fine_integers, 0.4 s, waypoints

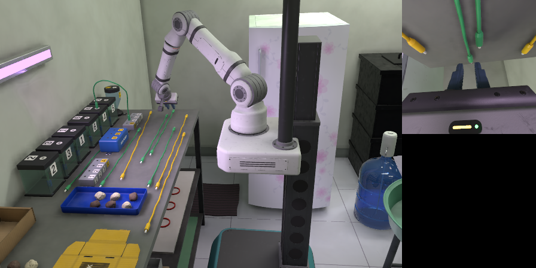R 498 -450 852, -1 -68 -73, 100 -2 0, 21. Base. Camera 7 1367 1518, 17 -90 -41, -99 -16 -5
49847,-45015,85177,18110,17645,-7052,2132,0,0,0

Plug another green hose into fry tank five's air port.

50097,-48999,81499,17207,17864,-7177,2132,7,0,2
